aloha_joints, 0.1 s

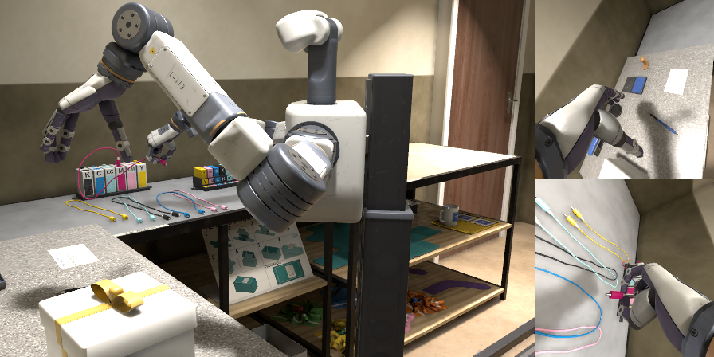R joints 62 64 -47 108 55 -76 1, 595 -374 141, 20 -40 -89, 89 45 0, 0, tips 16 37 105, 24 52 107, 7 45 63, -10 43 56, -22 41 51. L joints 98 88 -53 108 91 -97 20, 421 460 315, 0 0 -100, -100 0 0, 96, tips 15 12 123, 21 -106 124, 4 -106 125, -13 -107 122, -28 -104 102. Torso joints 577. Base. Camera 38 1239 458, 11 -97 -22, -99 -12 0
[1.704, 1.532, -0.928, 1.882, 1.593, -1.700, 0.348, 1.00, 0.015, 0.012, 0.123, 0.021, -0.106, 0.124, 0.004, -0.106, 0.125, -0.013, -0.107, 0.122, -0.028, -0.104, 0.102, 1.089, 1.122, -0.823, 1.884, 0.957, -1.325, 0.016, 0.00, 0.016, 0.037, 0.105, 0.024, 0.052, 0.107, 0.007, 0.045, 0.063, -0.010, 0.043, 0.056, -0.022, 0.041, 0.051, 0.577, 0.000, 0.000, 0.000]

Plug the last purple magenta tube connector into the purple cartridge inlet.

[1.706, 1.529, -0.927, 1.881, 1.592, -1.705, 0.348, 1.00, 0.015, 0.012, 0.123, 0.021, -0.106, 0.124, 0.004, -0.106, 0.125, -0.013, -0.107, 0.122, -0.028, -0.104, 0.102, 1.058, 1.311, -0.843, 1.988, 0.924, -1.239, -0.003, 0.00, 0.018, 0.045, 0.101, 0.021, 0.045, 0.103, 0.007, 0.045, 0.064, -0.010, 0.043, 0.056, -0.022, 0.041, 0.051, 0.576, 0.000, 0.000, 0.000]
